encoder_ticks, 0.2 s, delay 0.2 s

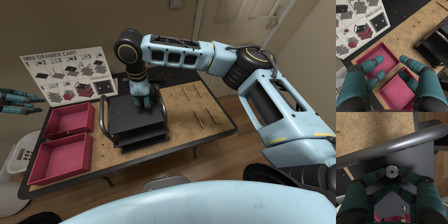R joints 95 13 -84 90 95 -97 -92, 434 24 228, 0 0 -100, -98 17 0, 19, tips 18 -17 130, 19 18 131, -19 5 127, -19 -5 126. L joints 127 97 -112 108 104 -74 67, 469 409 277, 47 -33 -82, -58 -82 0, 30, tips 19 22 131, 19 -24 131, -19 -23 131, -19 22 131. Torso joints 638. Base. Camera 125 -12 588, 56 -11 -82, -19 -98 0
3125,2190,1091,3075,3126,948,1004,19,18,-17,130,19,18,131,-19,5,127,-19,-5,126,3499,3150,779,3273,3235,1208,2805,30,19,22,131,19,-24,131,-19,-23,131,-19,22,131,638,0,0,2048

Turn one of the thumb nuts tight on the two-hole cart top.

3137,2189,1082,3069,3136,953,1052,4,18,11,115,19,-26,101,-19,-24,104,-19,24,104,3500,3149,781,3272,3236,1204,2806,30,19,23,131,19,-23,132,-19,-24,131,-19,23,131,636,0,0,2048
